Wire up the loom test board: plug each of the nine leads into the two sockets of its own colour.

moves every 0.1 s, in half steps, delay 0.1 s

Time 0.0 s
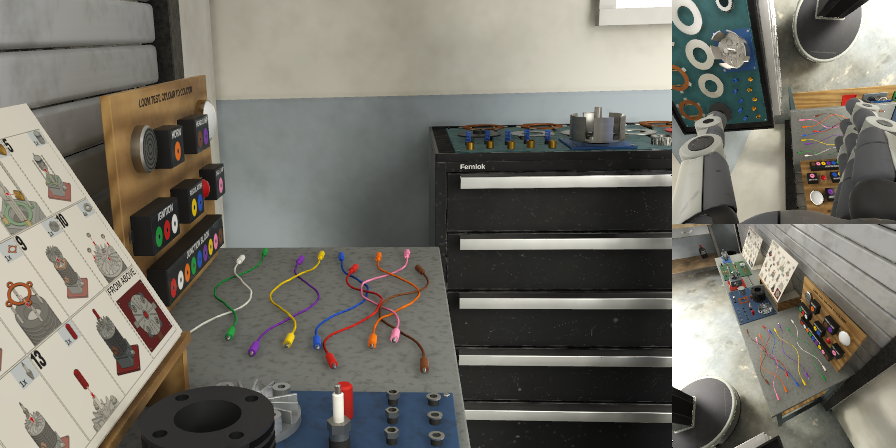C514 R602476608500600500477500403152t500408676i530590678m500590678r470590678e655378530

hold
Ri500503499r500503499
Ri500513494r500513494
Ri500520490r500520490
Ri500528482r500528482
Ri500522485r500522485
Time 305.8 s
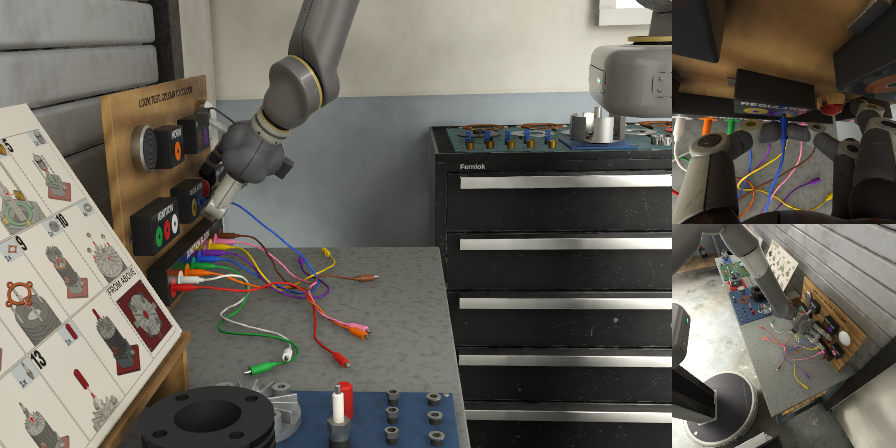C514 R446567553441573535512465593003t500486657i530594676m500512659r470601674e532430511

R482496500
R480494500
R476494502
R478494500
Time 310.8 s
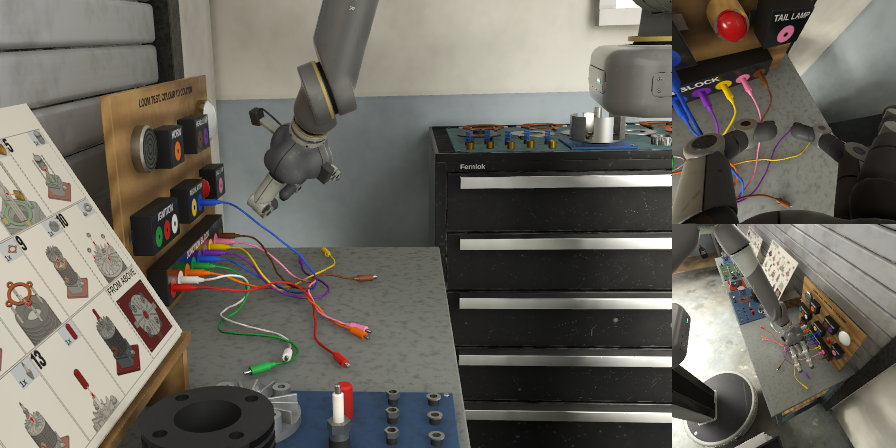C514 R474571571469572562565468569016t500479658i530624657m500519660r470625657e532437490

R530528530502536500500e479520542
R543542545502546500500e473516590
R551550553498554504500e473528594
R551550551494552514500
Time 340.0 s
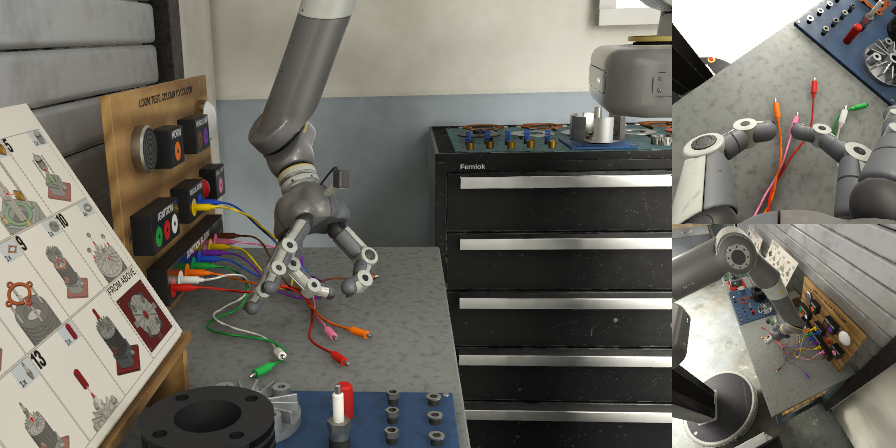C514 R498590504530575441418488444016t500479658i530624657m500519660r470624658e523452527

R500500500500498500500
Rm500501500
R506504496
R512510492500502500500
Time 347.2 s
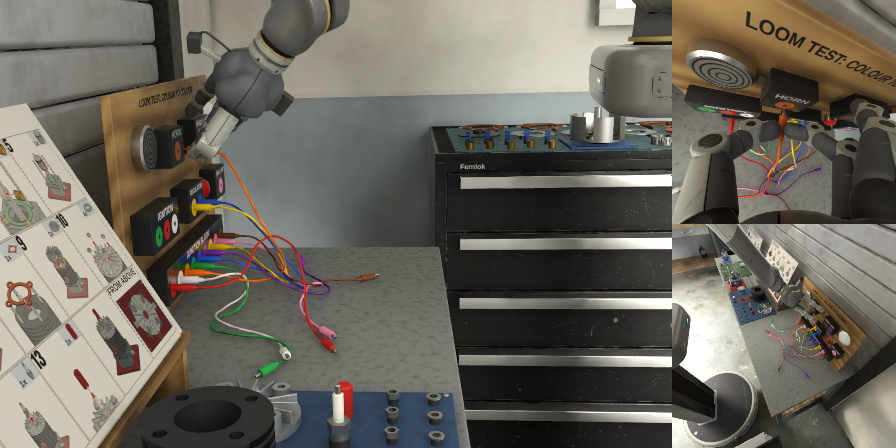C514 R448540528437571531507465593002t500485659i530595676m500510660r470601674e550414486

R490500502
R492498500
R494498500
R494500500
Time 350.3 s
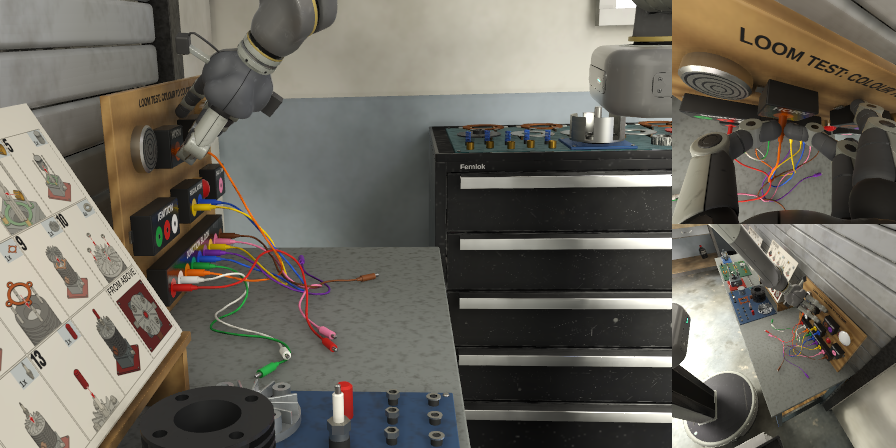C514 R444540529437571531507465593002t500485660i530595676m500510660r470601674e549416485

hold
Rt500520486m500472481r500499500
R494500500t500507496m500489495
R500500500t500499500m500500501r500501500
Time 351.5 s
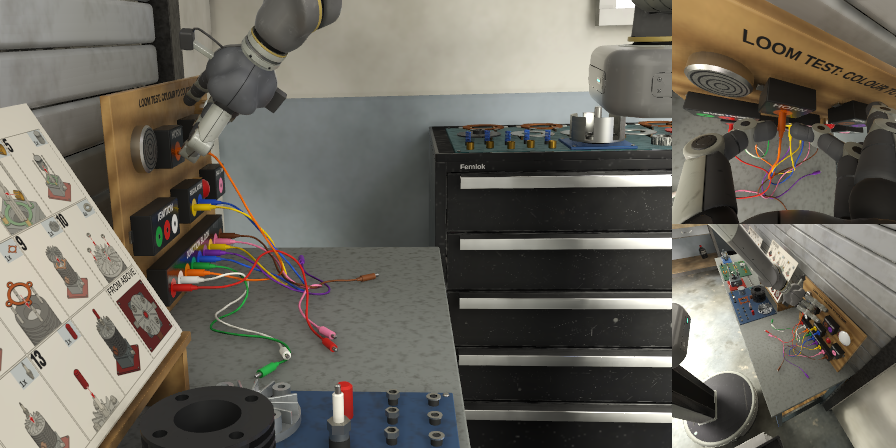C514 R447537528437571531507465593016t500479659i530615665m500518660r470618663e552413485

R538484506500506500500t500507497i500507494m500492496r500504496
R544502521498512500500t500504500i500505496m500497500r500504496
R550524537496522500500t500507496i500499500m500489494r500499501
R555540551496532500500t500500501i500502498m500501502r500503498
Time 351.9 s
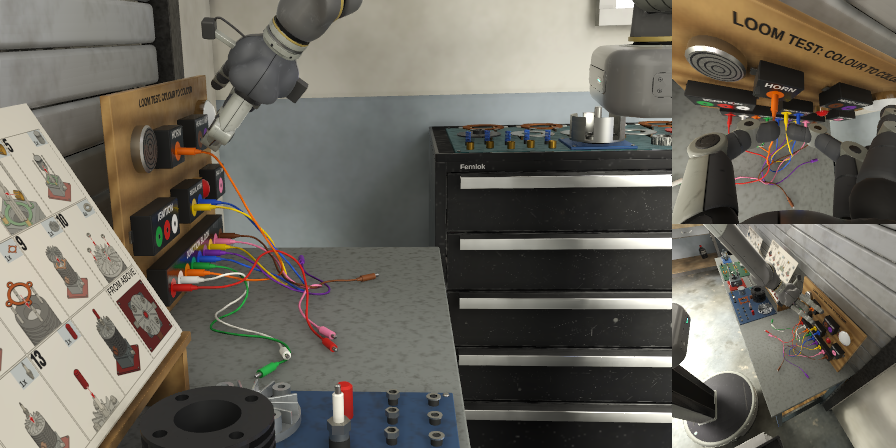C514 R457537532440571536516467593005t500484657i530623658m500512658r470623658e556411483

R557550553498540500500
R557550553500544500500
R549544547500540500500
R535534538500534500500
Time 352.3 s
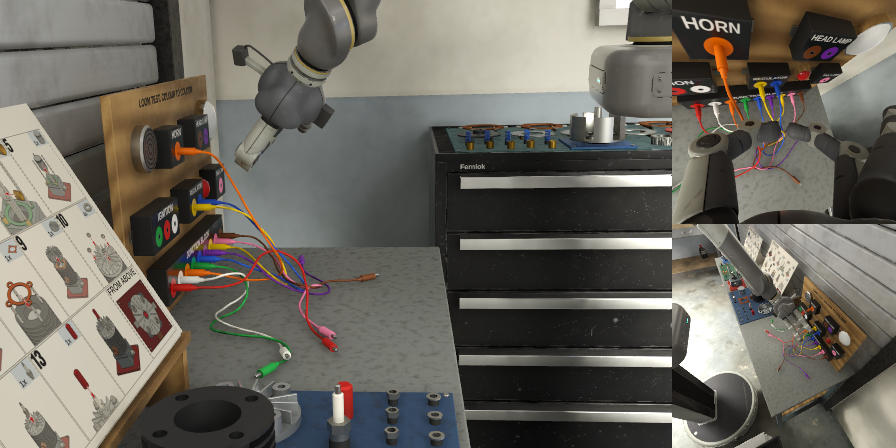C514 R469547543453572551543468585007t500484658i530624657m500514660r470625657e552423467

R526528532502528500500m500501500e504624380
R522524526502526500500e505624402
R524526530502526500500e501614428
R524532538502530500500e495614448
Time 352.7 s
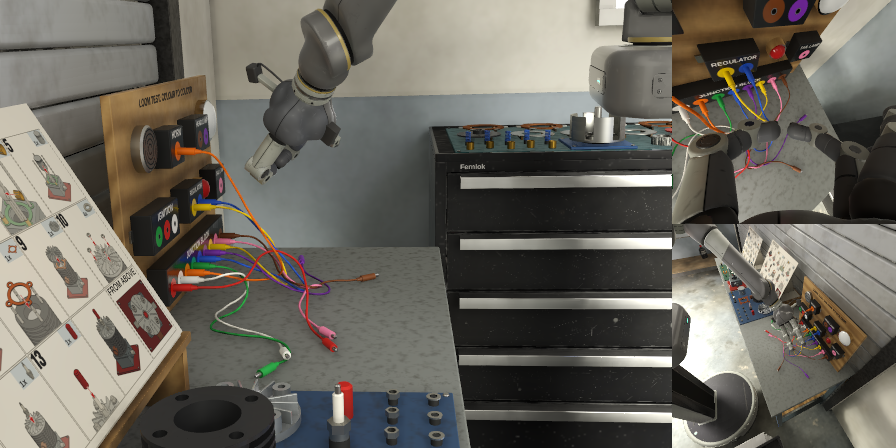C514 R475553550464572560560468574008t500483658i530624657m500514660r470625657e552447447

R527542550500540500500e482618470
R531548558500546500500e472606494
R529554566502548498500e460598517
R527558572502550498500e454600533
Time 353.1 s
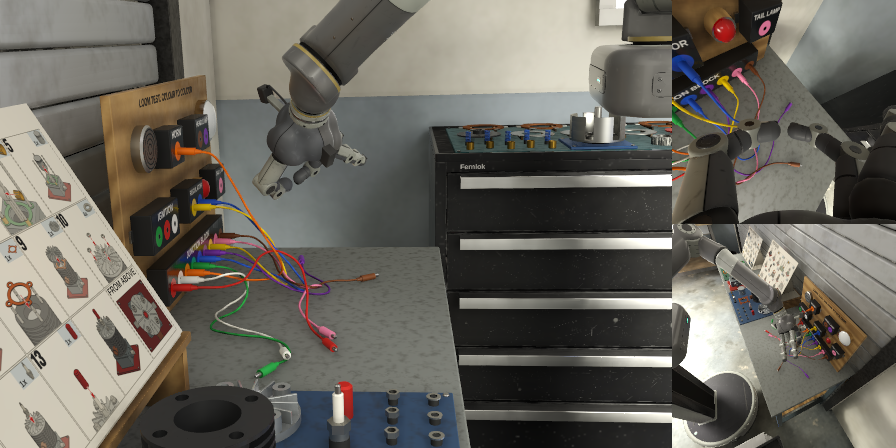C514 R482563563486572568581468550008t500483658i530624657m500515660r470625657e546471446

R519560566500546500500
R511560556500540502500
R503562542498534510500
R496566530494530522500
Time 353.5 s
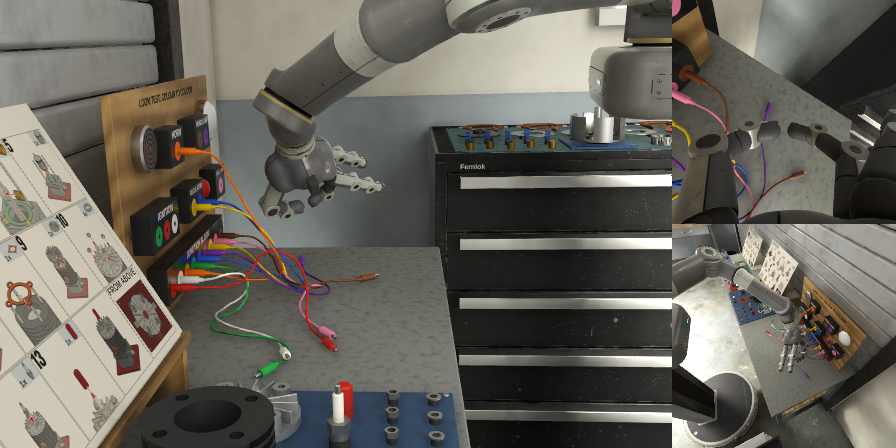C514 R485577576507572569593471521008t500483658i530624657m500515660r470625657e537490456

R488560516494522526500
R486552508496516524500
R488536502498510516500
R492522500498504508500
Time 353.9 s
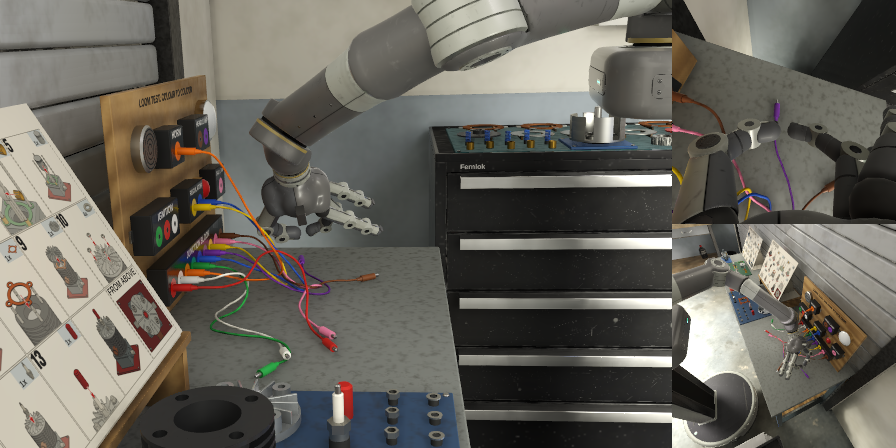C514 R483589578504575566599487508008t500483658i530624657m500515660r470625657e535498460

R494510500
R498504500500500500500
hold
hold
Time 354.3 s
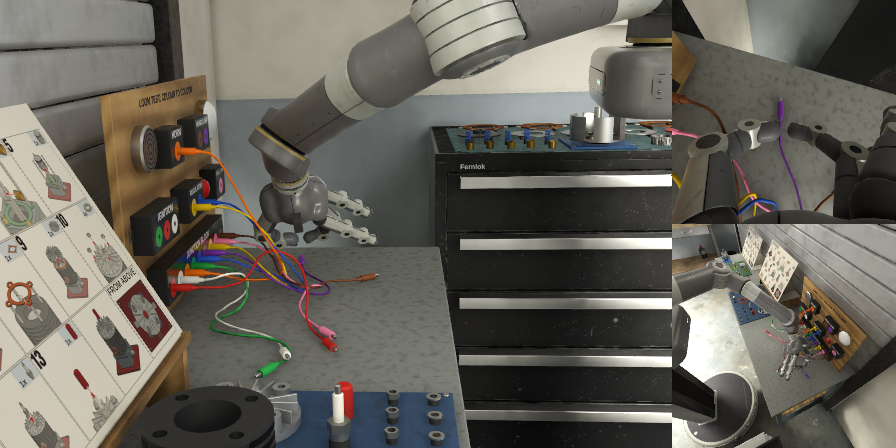C514 R482590578504575566599488508008t500483658i530624657m500515660r470625657e535499461

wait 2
R502504508t500496500m500504500
R502510518
R500516528
R498520532
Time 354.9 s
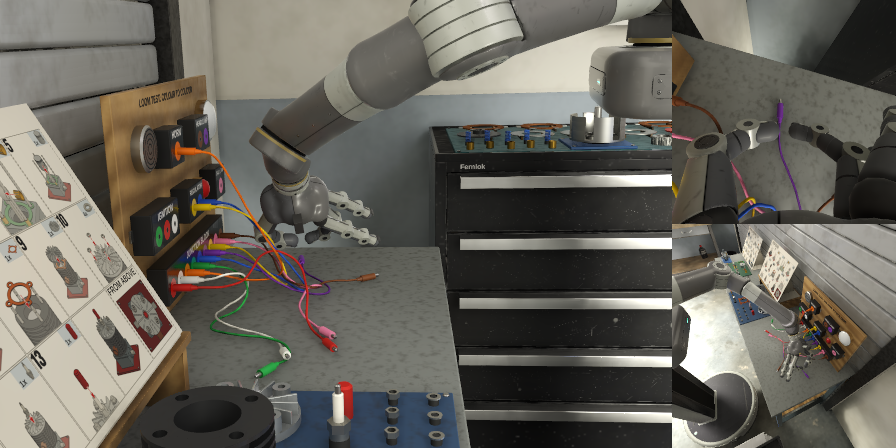C514 R482591580504575566599488508014t500481658i530624657m500518660r470625657e534500464

R498522528
R498522522
R500522514
R500524510
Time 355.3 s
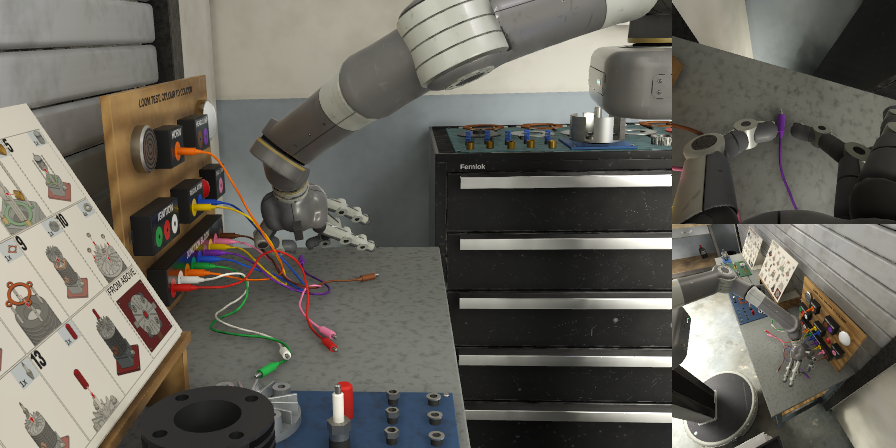C514 R481596586504575566599488508016t500480658i530624657m500518660r470625657e532503469

R500518504
R500512500t500506500m500496500
Rm500495500
R500504500t500506500m500495500
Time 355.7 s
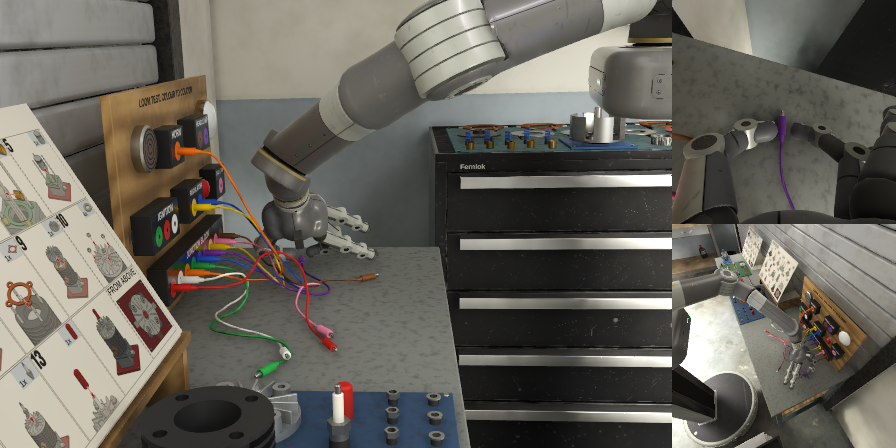C514 R481600587504575566599488508012t500481658i530624657m500517660r470625657e532505469

Rt500504500m500495500
Rt500504500m500495500
R500502500m500495500
R500506500t500503497i500499501m500493496r500499501
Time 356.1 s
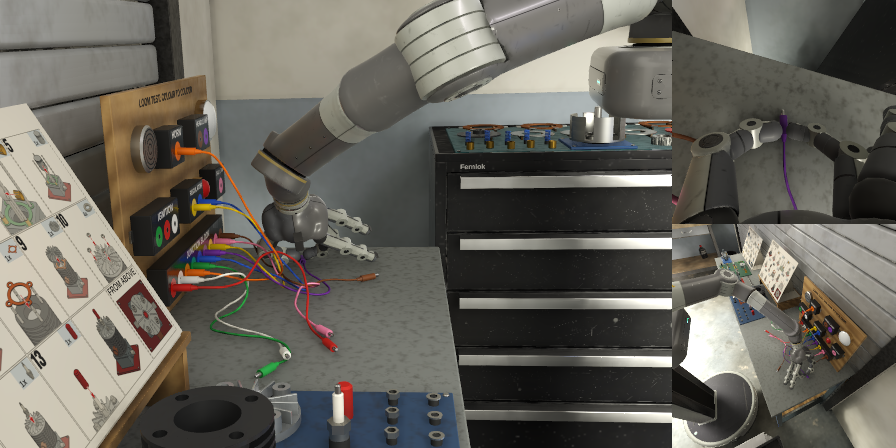C514 R481600587504575566599488508003t500486659i530624657m500512661r470625657e532506470

Rt500513492i500494505m500478486r500496503
Rt500521485i500493506m500467474r500492506
R500500500t500523483i500492506m500464470r500492506
R500496500t500524482i500492506r500492506
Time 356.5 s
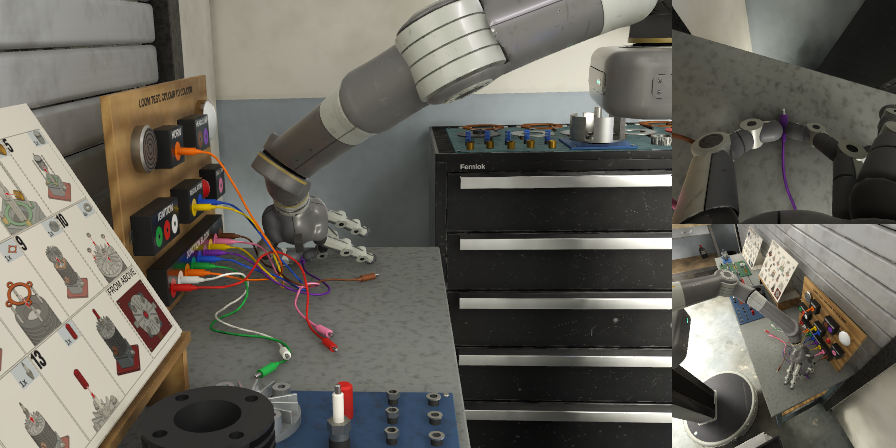C514 R481601587504575566599488508003t500486659i530619661m500512661r470620660e532506470

R500490500i500492506m500464470r500492506
R500482500t500525481i500492505r500492506
R500476502i500492505m500463470r500492505
R500474502i500492505r500492505
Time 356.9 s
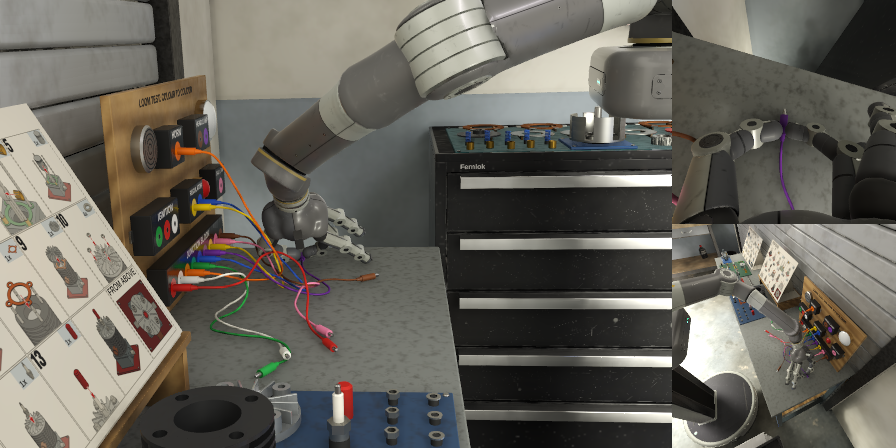C514 R481598587504575566599488508002t500486659i530610668m500512661r470612667e531503469

R500474500i500492505r500492505
R500478498i500492505m500463469r500492505
R500488500i500492504r500492505
Ri500494503r500491504
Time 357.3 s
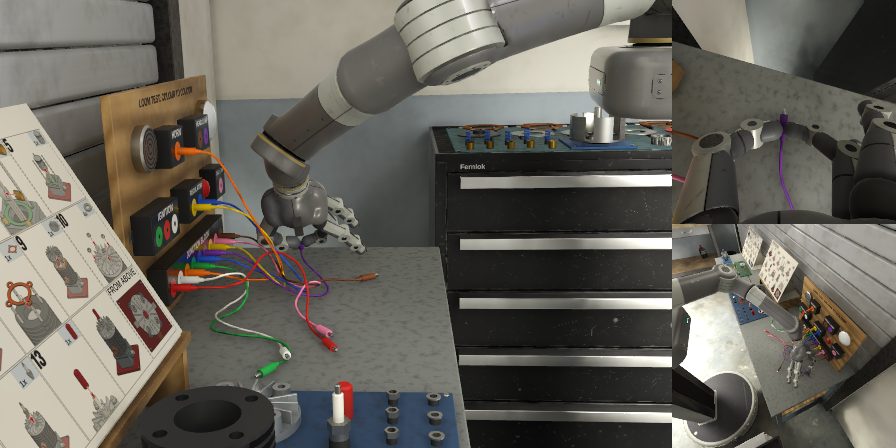C514 R481593587504575566599488508002t500486660i530601674m500511661r470603672e531500468

hold
Ri500497501r500496502
R502500500500502500500
R506500500500504500500
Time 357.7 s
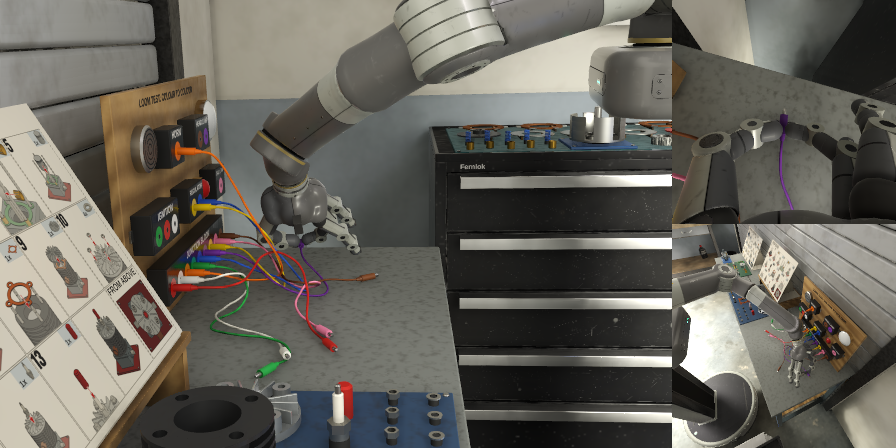C514 R481593587504575566599488508002t500486660i530595676m500511661r470595676e531501468

R512498500500508500500
R524498498500516500500
R536498496500524500500
R550498497500532500500
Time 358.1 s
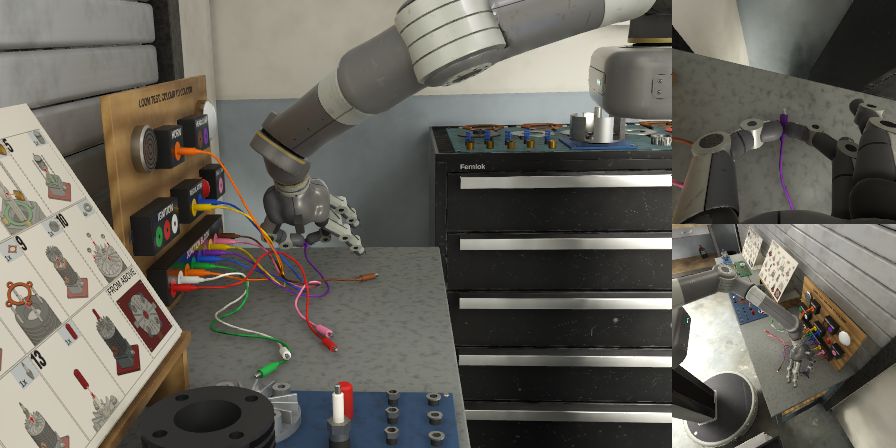C514 R485593586510575565599488498002t500486660i530594676m500511661r470595676e532502468

R562500495500538500500
R568500495500542500500
R566498497500544500500
R560498497500540498500
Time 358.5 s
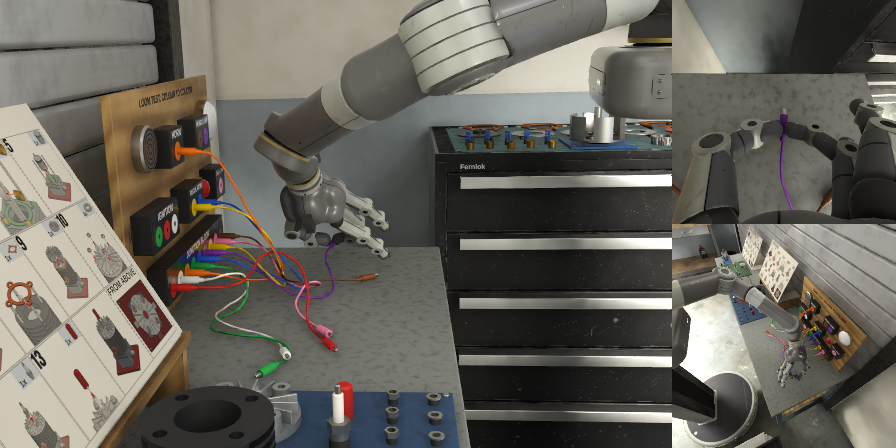C514 R500592585528575560595489470002t500486660i530594676m500511661r470595676e532504468

R552502499500534498500
R542512499500530498500
R532520498500526498500
R520528500498516500500
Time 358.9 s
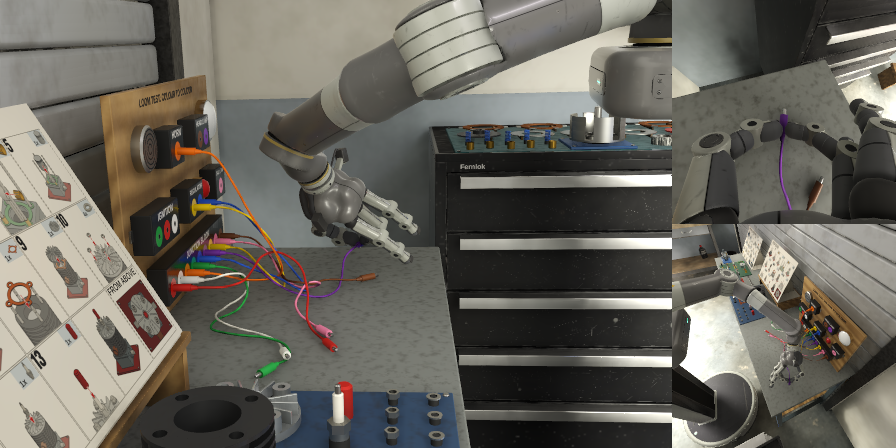C514 R511594584543575551584488447002t500486660i530594676m500511661r470595676e531507472

R510530500498506500500
R504522500
R502520498t500520486m500470478e506518502
Rt500507496m500488494
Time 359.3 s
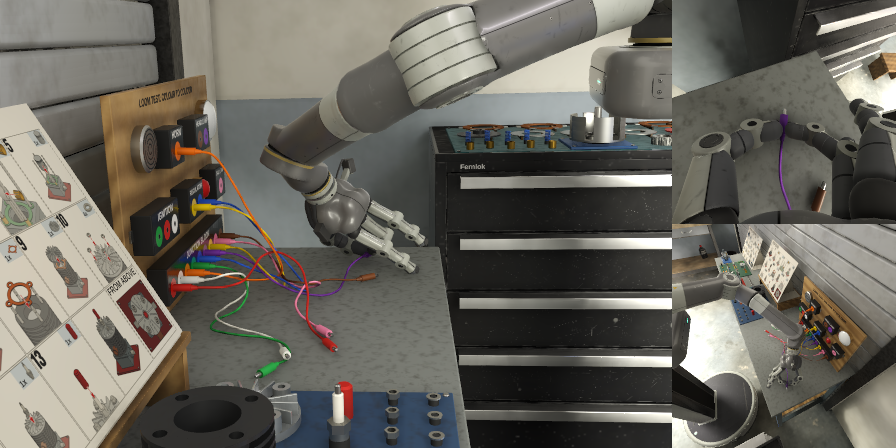C514 R512598584546575548581486443002t500486660i530594676m500511661r470597675e530509475

Rt500499500m500501500r500498501
Rt500498500m500502500
Rt500496500m500504500
Rt500495500m500505500
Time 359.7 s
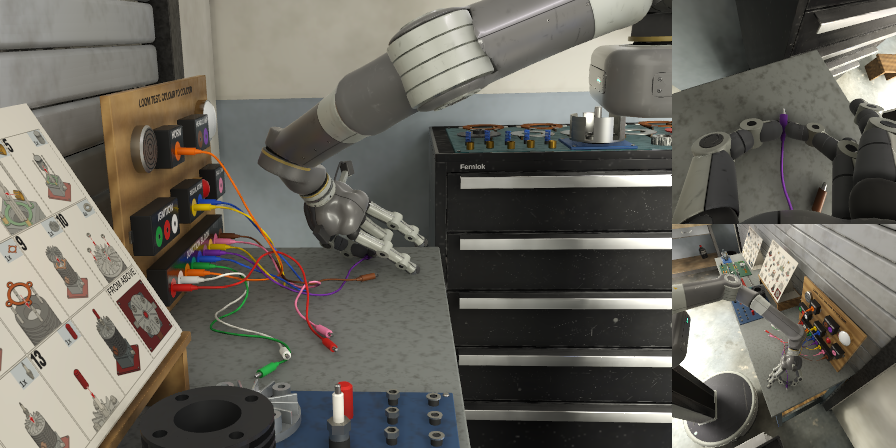C514 R512599585547575547581484444004t500485660i530594676m500512661r470598675e530509476

Rt500493499i500514493m500507499r500510495
Rt500496499i500517491m500505499r500514492
Rt500498499i500517490m500503499r500523484
Ri500516489r500519486
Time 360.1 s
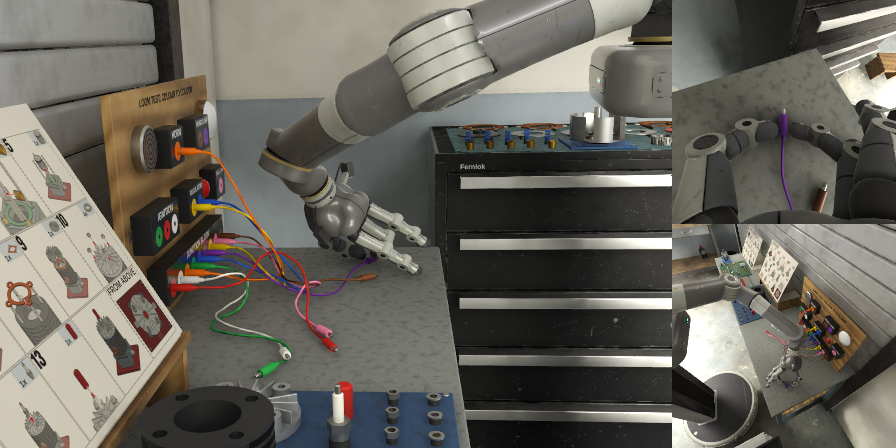C514 R513600584546575547581485443016t500479659i530607670m500519661r470610669e530510475

R500500500504500504500t500500499i500514490r500518485
Ri500511492r500507494
Ri500506495r500500499
R500500500r500497503
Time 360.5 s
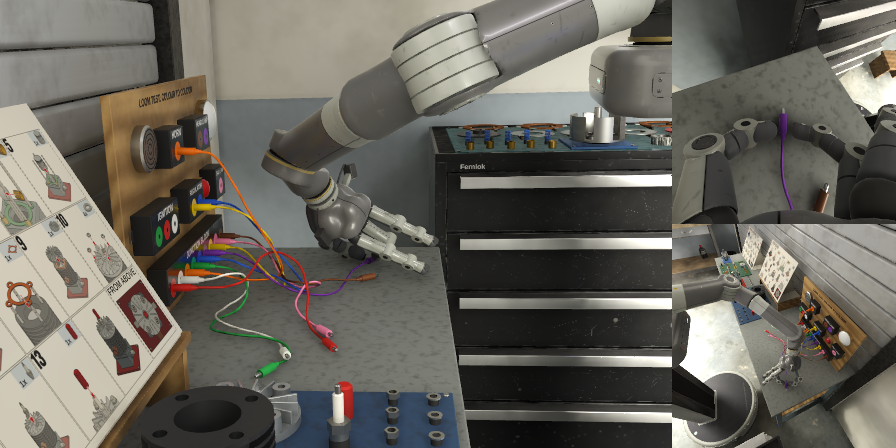C514 R513600584545575548581488443016t500479658i530624658m500519660r470627655e531510474

hold
R500498500i500502498
R500492500
R500482500498498498500i500503497
